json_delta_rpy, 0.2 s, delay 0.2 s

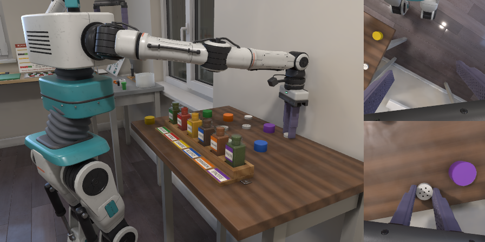R 521 -610 15, 0 0 -100, 66 75 0, 33. L 315 140 358, 0 0 -100, -30 95 0, 128. Base. Camera -468 -1007 412, 69 65 -33, 68 -73 -2

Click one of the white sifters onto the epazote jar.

{"right": {"position": {"x": -29.4, "y": -0.3, "z": 21.0}, "grip": 0.18}}
